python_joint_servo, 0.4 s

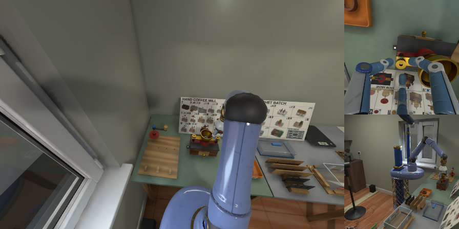R joints 7 30 -15 99 10 52 -87, 507 -151 161, 0 0 -100, 49 87 0, 40, tips 0 -29 146, 25 11 146, -23 15 146. Torso joints 532. Base. Head 0 42. Camera 24 151 784, 74 0 -67, 0 -100 0
arm.servo_j([0.123, 0.530, -0.267, 1.735, 0.171, 0.902, -1.525])
arm.gripper.move(0.040)
arm.move_thumb(0.000, -0.029, 0.146)
arm.move_index(0.025, 0.011, 0.146)
arm.move_middle(-0.023, 0.015, 0.146)
torso.move(0.532)
base.move(0.000, 0.000, 0.000)
head.move(0.000, 0.731)

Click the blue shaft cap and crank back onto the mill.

arm.servo_j([-0.021, 0.458, -0.310, 1.689, 0.156, 1.026, -1.328])
arm.gripper.move(0.042)
arm.move_thumb(0.000, -0.029, 0.147)
arm.move_index(0.025, 0.014, 0.147)
arm.move_middle(-0.025, 0.015, 0.147)
head.move(-0.001, 0.730)
